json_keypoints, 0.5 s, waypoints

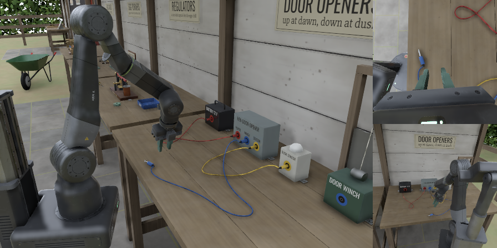R 355 219 93, -15 34 -93, 90 43 1, 31. Base. Camera 365 -892 630, 7 93 -37, 100 -8 -2
{"arm": {"points": [372.7, 178.1, 204.1, 331.7, 208.0, 92.4, 377.4, 229.8, 92.9]}, "base": [0.0, 0.0, 0.000]}

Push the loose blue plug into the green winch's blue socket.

{"arm": {"points": [335.2, 182.3, 169.6, 287.8, 202.6, 58.3, 328.1, 233.2, 58.2]}, "base": [0.0, -0.1, 0.000]}
